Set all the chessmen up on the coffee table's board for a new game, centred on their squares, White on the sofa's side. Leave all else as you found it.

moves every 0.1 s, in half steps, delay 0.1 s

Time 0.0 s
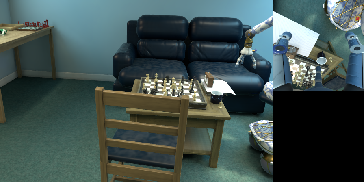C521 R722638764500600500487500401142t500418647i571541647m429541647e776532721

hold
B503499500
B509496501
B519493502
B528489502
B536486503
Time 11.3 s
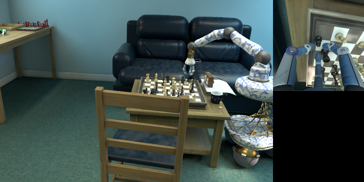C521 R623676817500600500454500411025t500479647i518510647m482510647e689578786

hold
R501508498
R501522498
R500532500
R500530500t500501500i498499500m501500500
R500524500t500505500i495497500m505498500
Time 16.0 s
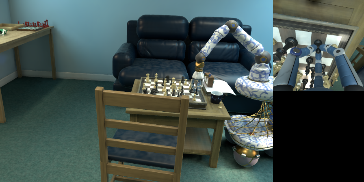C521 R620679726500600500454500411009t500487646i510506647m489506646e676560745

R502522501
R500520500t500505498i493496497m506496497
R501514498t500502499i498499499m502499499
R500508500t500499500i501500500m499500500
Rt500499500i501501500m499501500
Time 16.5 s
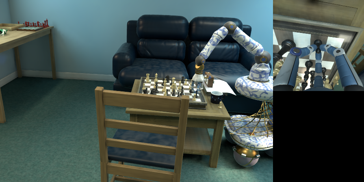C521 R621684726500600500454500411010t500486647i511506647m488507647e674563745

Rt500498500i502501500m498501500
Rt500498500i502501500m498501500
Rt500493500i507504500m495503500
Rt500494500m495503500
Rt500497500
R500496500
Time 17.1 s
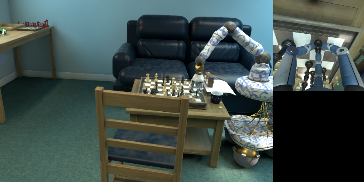C521 R621685726500600500454500411024t500479647i517510647m483510647e674563745

R499484497
R498468495i500500499
R492450482
R485448465
R476470444500498500500e492504480
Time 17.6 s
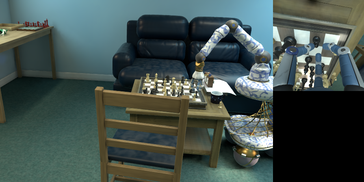C521 R619677723500600500454500411026t500479647i518510646m482510647e676560745

R471500434
R474512442
R482510457
R490506480
hold
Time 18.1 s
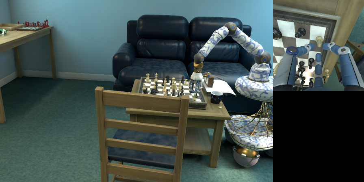C521 R613676710500600500455500411026t500479647i518510646m482510647e672564738

hold
R500502500
R502514501
R502526501
R502532501
R500528500t500503500i498499500m503498500
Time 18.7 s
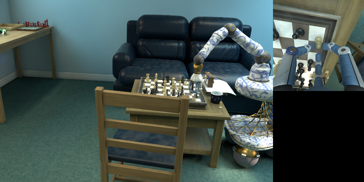C521 R614679710500600500454500411026t500479647i518510646m482510647e671566737

R500520500t500505500i496498500m505497500
R500510500t500505500
Rt500505500i496498500m505497500
Rt500505500i496498500m505497500
R500500500t500505500i496498500m505497500
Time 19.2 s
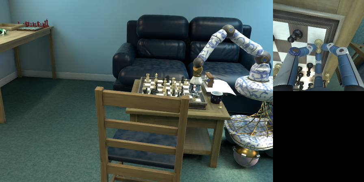C521 R614684710500600500454500411016t500485647i515508646m486508647e669568737

Rt500503500i496498500
Rt500503498i497498498m504498497
Rt500506496i493496495m509495494
Rt500508495i491494494m511494493
hold
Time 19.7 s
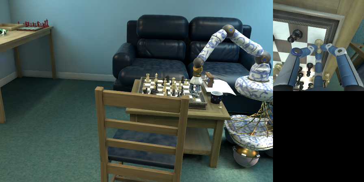C521 R614684710500600500454500411010t500488647i512507646m489506647e669568737

R500496500t500507497i491495496m510495495
R501480504500498500500
R499462515500496500500
R494448540500494500500
R488444568500490500500
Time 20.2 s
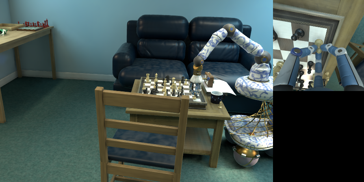C521 R613680711500600500456500410009t500488646i512507646m489506647e670566738

R484454590500484500500
R483468600500482500500
R480482608500482500500
R480488608500482500500
R482492608500482500500
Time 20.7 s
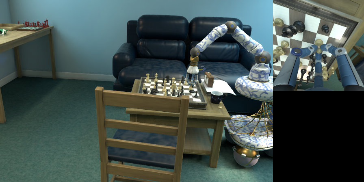C521 R610670734500600500468500405009t500488646i512507646m489506647e676563751

R482494608500482500500
R482494608500482500500
R482494608502482501500
R482494608502482501500
R480496608502482501500
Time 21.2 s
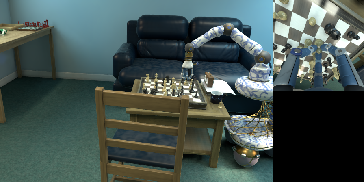C521 R605668763500600500485500401009t500488646i512507646m489506647e678569765

R482502608500482500500
R483508606500484500500
R482526602502484501500
R484540590502486501500
R489550560502490501500
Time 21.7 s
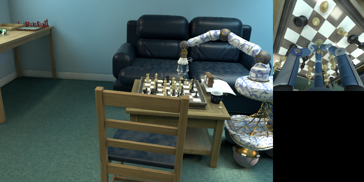C521 R601670791500600499500499400009t500488646i512507646m490506647e676582775

R494548530502494501500
R497530509
hold
hold
hold
